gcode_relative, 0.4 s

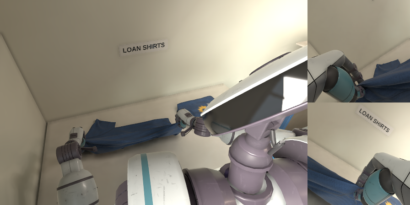R 654 -41 163, 40 9 -91, 90 18 41, 2, tips 21 50 151, 26 74 154, 6 71 153. L 588 521 163, 40 9 -91, -89 -18 -41, 2, tips 24 -49 152, 33 -72 155, 7 -70 154. Base. Camera -130 212 959, 78 -10 -62, -13 -99 -1

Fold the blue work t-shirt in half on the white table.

T1 G91 G1 X-36.9 Y-7.1 Z-34.3 A-0.5 B0.3 C0.0 S0.0
T2 G91 G1 X-36.7 Y-7.5 Z-34.1 A-0.4 B0.7 C-0.5 S0.0
